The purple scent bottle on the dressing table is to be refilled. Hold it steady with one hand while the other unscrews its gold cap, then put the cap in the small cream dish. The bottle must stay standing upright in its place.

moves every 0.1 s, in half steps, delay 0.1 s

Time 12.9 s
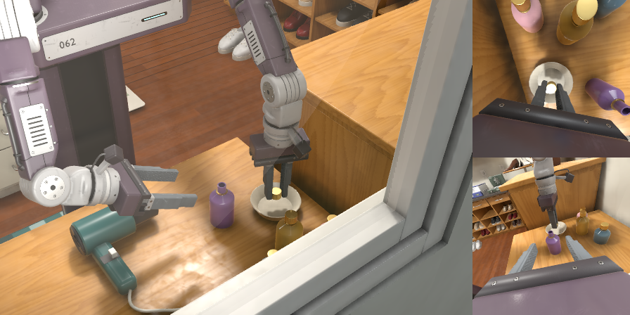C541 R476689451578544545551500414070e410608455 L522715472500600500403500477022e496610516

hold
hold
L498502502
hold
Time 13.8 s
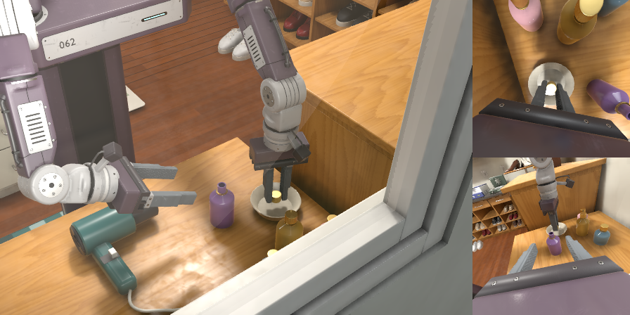C541 R476688452577544546551500414070e410608455 L522718473500600500403500477022e496612516

L500512500
L500512500
L500512502
L500512502
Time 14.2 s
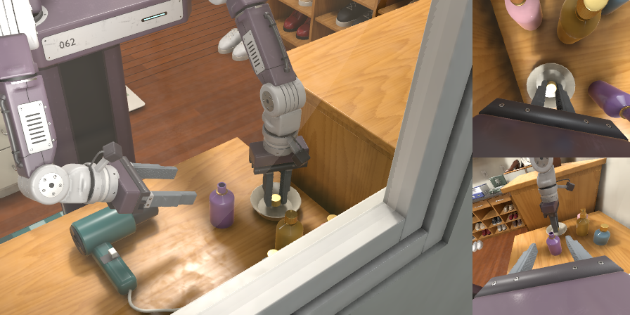C541 R476688452577544546551500414070e410608455 L522720472500600500403500477022e496614516

L500512502
L500514502
L500512502
L500512502
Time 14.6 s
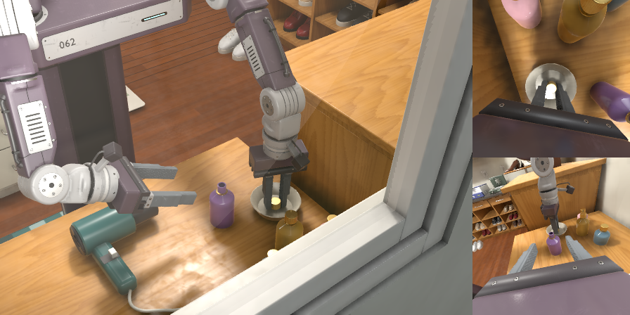C541 R476688452577543546551500414070e410608455 L522722473500600500403500477022e496617516

L500502502
hold
hold
hold
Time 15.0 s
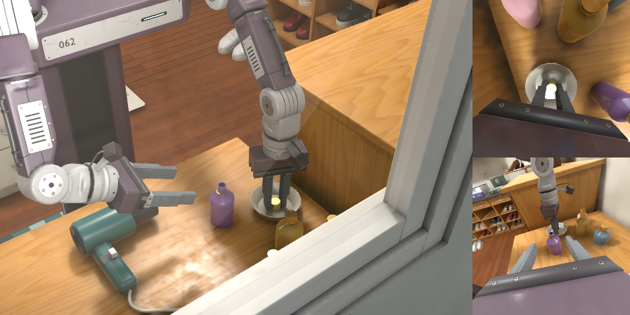C541 R476688451577543546551500414070e410608455 L522722473500600500403500477022e496616516

hold
hold
L500502500500500500514
hold
hold
